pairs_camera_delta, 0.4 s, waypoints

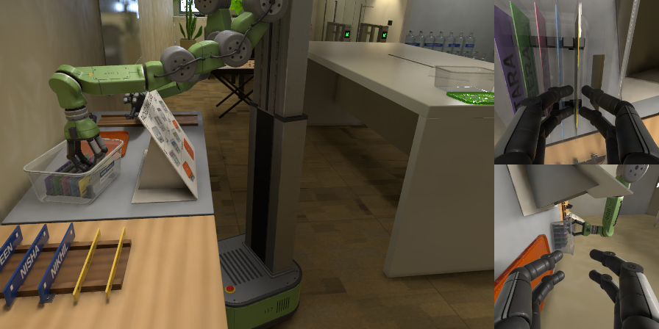R -475 -229 1508, -4 41 -91, 3 -91 -41, 40, tips 18 -28 147, 18 28 147, -18 27 147, -18 -28 147. L -472 3 1118, 8 91 40, 99 -3 -13, 11, tips 19 14 146, 18 -13 146, -18 -13 145, -18 12 145. Base. Camera 1410, 3 -91 -41

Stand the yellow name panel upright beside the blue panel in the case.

R: position x=+0 y=+0 z=+0 grip=+1 thumb thumb_x=+0 thumb_y=+0 thumb_z=+0 index index_x=+0 index_y=+0 index_z=+0 middle middle_x=+0 middle_y=+0 middle_z=+0 ring ring_x=+0 ring_y=+0 ring_z=+0 | L: position x=+3 y=-66 z=-29 rotation rx=+0.9 ry=-3.2 rz=+6.2 grip=+3 thumb thumb_x=+0 thumb_y=+0 thumb_z=+0 index index_x=+0 index_y=-2 index_z=+2 middle middle_x=+0 middle_y=-3 middle_z=+2 ring ring_x=+0 ring_y=+5 ring_z=+2 | base forward=+0 left=+0 turn_left=+0.0
